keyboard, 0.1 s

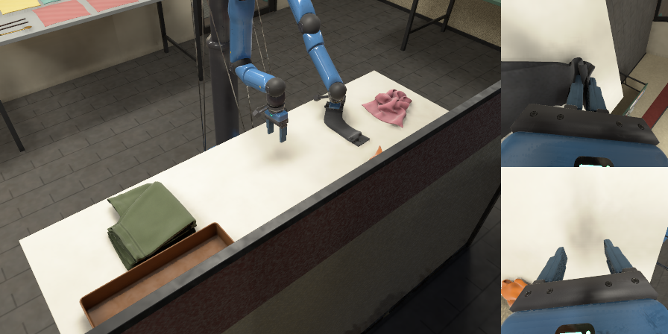R 105 1134 1379, 6 100 -7, -60 9 80, 70. L 403 1219 1719, 12 76 64, 14 -65 74, 12. Base. Camera 1246, 0 69 72, 100 0 0

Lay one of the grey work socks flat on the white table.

L> r1 i1 z12
